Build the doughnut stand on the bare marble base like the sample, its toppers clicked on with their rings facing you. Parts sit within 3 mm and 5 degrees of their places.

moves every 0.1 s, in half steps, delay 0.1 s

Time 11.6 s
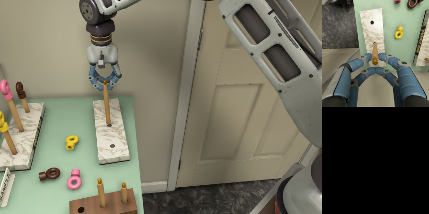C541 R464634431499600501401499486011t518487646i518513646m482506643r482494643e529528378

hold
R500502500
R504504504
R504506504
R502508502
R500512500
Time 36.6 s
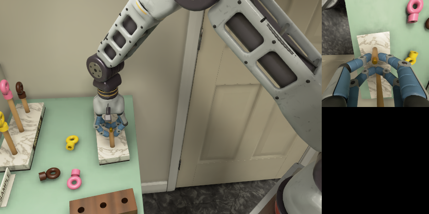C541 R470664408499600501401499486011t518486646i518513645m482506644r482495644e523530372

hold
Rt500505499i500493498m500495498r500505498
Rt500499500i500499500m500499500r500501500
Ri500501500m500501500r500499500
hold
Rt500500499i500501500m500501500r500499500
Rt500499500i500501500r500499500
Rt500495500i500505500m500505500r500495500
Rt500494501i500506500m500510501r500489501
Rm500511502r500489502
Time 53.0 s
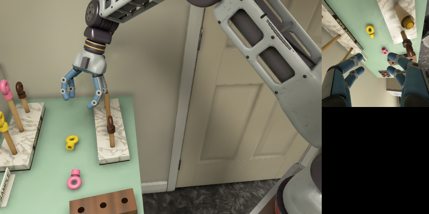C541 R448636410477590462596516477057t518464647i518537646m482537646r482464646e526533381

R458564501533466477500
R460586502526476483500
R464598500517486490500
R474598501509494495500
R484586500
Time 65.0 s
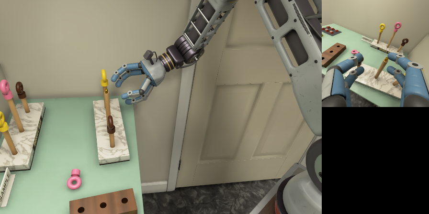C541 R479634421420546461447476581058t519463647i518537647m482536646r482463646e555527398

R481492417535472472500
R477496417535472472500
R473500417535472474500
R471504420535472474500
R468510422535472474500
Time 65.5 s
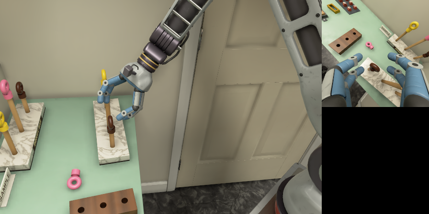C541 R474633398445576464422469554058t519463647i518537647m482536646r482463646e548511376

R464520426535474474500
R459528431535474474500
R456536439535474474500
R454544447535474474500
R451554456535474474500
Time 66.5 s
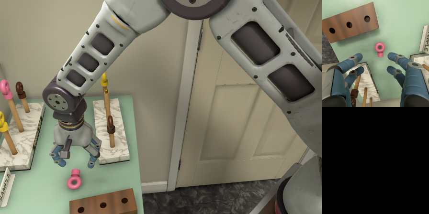C541 R451658370496600508400496497058t519463647i518537647m482536646r482463646e515525347

R482556502506496497500
R494540503502498498500
R500518504
hold
hold
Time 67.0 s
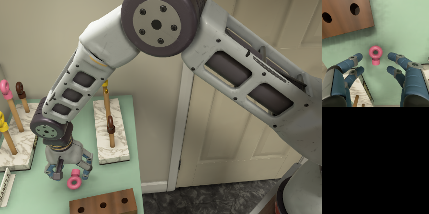C541 R446671370499599514400500492058t519463647i518537647m482536646r482463646e506537346

hold
hold
R500516502t500501500i500498500m500499500r500502500
R500532504500500502500t500502500
R499540506i500497500m500497500r500503500
R499536506502500502500t500506499i500491499m500491499r500508499
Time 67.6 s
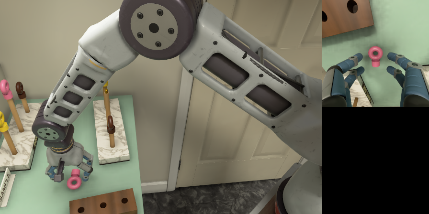C541 R446674371499599514400500492057t519464647i518536647m482536646r482464646e505539347

R498530504t500503500i500497500m500498500r500502500
R500524502t500501500m500499500r500501500
Rt500504499i500494499m500494499r500506499
R500504502t500501500i500499500m500499500r500501500
Rt500502500i500496499m500497500r500503500
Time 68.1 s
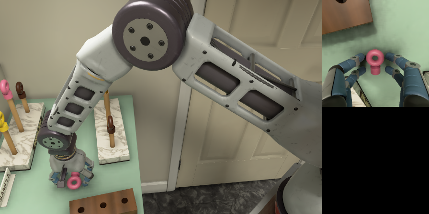C541 R446682372498599515400499492046t519468646i518530646m482531646r482469646e503544348

Rt500506499i500492498m500493499r500508499
Rt500502501i500498501m500498501r500502501
Rt500499501i500502501m500496501r500504501
Rm500495501r500505501
Rm500491500r500509500
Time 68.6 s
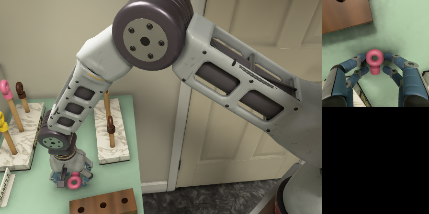C541 R445682372498599515400499492041t519470647i518528647m482526646r482475646e503544348

Rm500489500r500510500
Rt500505499i500493499m500496499r500504499
Rt500510498i500487497m500492496r500508496
Rt500512497i500483496m500487494r500513494
hold
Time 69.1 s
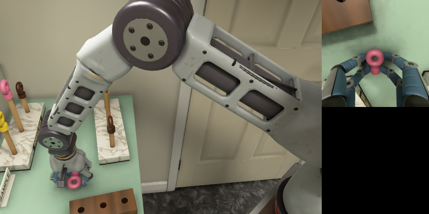C541 R445682372498599515400499492039t519471647i518527647m482519647r482481647e503544348

hold
R500484498t500520493i500472489m500476489r500525489
R500466496498500500500t500531486i500458478m500462477r500538477
R504444500496502504500t500534484i500453473m500458473r500543472
R507430509491506507500i500453473
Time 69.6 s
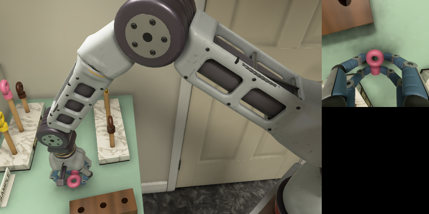C541 R446680372498599515400499492036t519473646i518526646m482517646r482482646e504542348

R513424526480514514500i500453472r500541473
R515428542470522519500
R519438546465524522500t499537481i500448466m500455468r500545468
R517448542463524524500t499539479i500446463m500453465r500547465
R515452542461526526500t499541477i500444460m500451462r500549462
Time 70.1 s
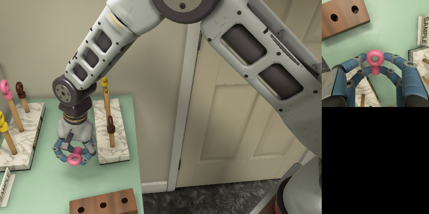C541 R448661378487599498401487506035t519474646i518526646m482517645r482483645e517527357

R515452542461528526500t500544473i500441453m500450457r500550457
R515452542461528526500
R517452542461528528500
R517454546458528530500i500441452
R519456548458528530500
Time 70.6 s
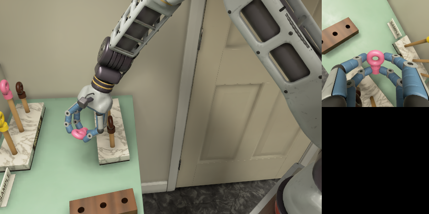C541 R453646390457585469413471541034t519475645i518526646m482515644r482486644e530522372

R519458548459528528500
R519460548459528528500
R521464549461530528500
R521466551461530528500
R520466553459528528500
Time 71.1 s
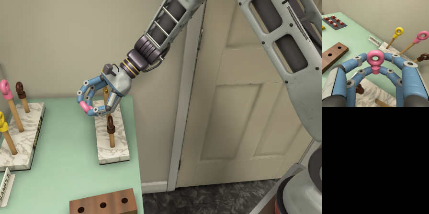C541 R457634403428555458437473573034t519475645i518526646m482515644r482486644e541524386

R522472555459528528500
R526472559463526528500
R527476565465524524500m500450458r500550458
R525482567472520519500
R521492561478516514500
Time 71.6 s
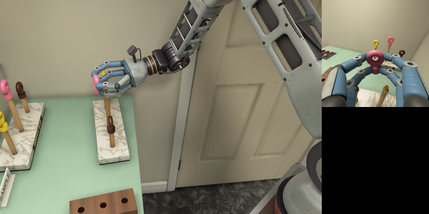C541 R463625419408520465463491592034t519475645i518526646m482515644r482486644e548532398

R514512538487508509500
R505526513
R500522500500502502500
hold
R500502500
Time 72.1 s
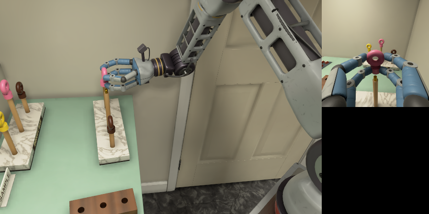C541 R466627428405510470470499595034t519475645i518526646m482515644r482486644e550539405

hold
Ri500441451r500549459
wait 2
R502500498500502496500
R504504496499506488500
R502506496500506486500
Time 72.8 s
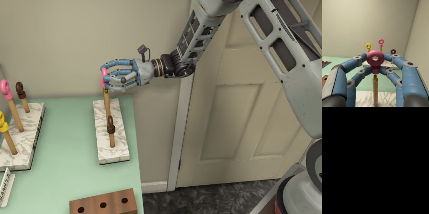C541 R466627428405510471471499596034t519475645i518526646m482515644r482485644e550538404

R500508500
R500510500
R500510500
R500510500i500441450m500450459r500549460
R500510500
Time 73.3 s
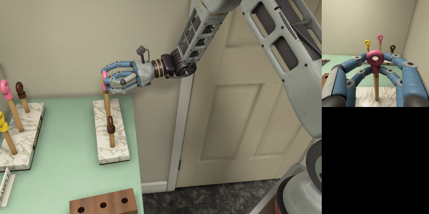C541 R467629427405516474474501596034t519475645i518526646m482515644r482485644e550537403

R500510500
R500510500
R500510500
R500510500
R500510500
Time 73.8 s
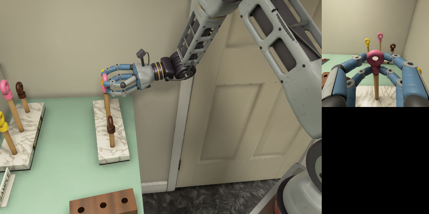C541 R467632427405516474474501596034t519475645i518526646m482515644r482485645e549539404

R500510500
R500510500
R500510500
R502512500
R500516500t499544473m500450461r500549461
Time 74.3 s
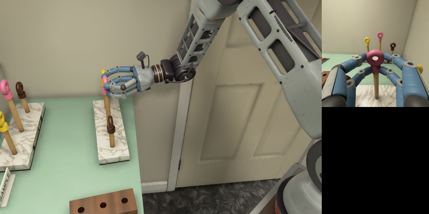C541 R467634427405516474474501596034t519475645i518526646m482515644r482485645e549540405

R500520498
R500524498i500442455m500450456r500550456
R500526498
hold
hold
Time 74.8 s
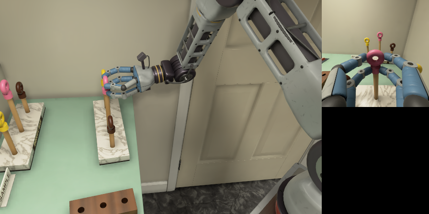C541 R467635428405515474474500596035t519475645i518526646m482515644r482485644e549542406

R500516496
R500508496t499535482i500450470m500458470r500542470
R500502498t500513496i500480494m500483493r500517493
R500498498t500499500i500500501m500499500r500500501
Rm500501500
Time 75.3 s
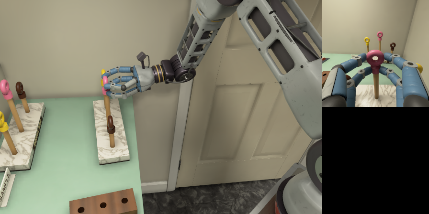C541 R467634427405516474474501596036t519474645i518527646m482516645r482485645e549541405

Ri500500499r500500499
Rt500500499i500500499r500500499
Rt500498499i500501499m500501499r500498499
Rt500495500i500504499m500507500r500492500
Rt500494501i500504500m500514501r500486501
R502498502t500496501i500502500m500511501
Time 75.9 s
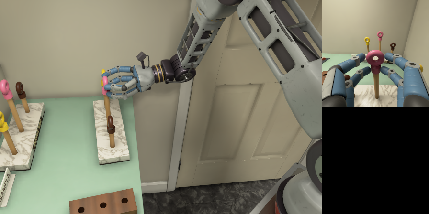C541 R467634427405516474474501596045t519469645i518531646m482522645r482479645e549540405

R513496506t500499501m500507501r500493501
R529492507t500501501m500502501
R545486511t499502501
R555480514t499502500i500499500
R570464520
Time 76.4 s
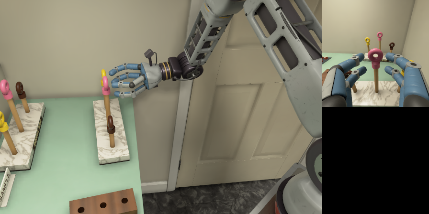C541 R475632429405517474474501597048t518468647i518532646m482531647r482469646e553538406

R580448523t500501500
R580444521
R570450518
R553462514
R535474510
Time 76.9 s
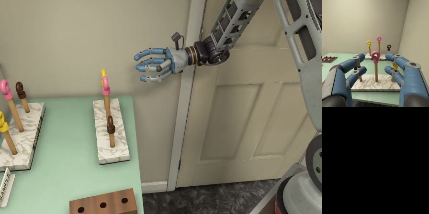C541 R493620434405517474474501597046t518469647i518531646m482531647r482469646e568528405

R515488506
hold
R498500500
hold
R500500500
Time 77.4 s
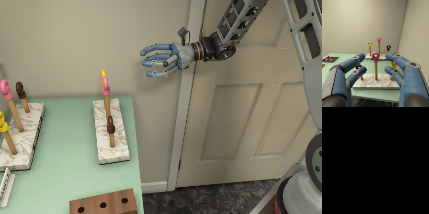C541 R498616436405517474474501596046t518469647i518531646m482531647r482469646e572525404

hold
hold
hold
hold
hold
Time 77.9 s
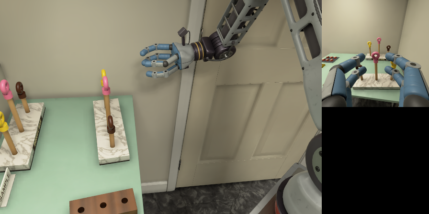C541 R498616436405516474474501596046t518469647i518531646m482531647r482469646e572526404

done
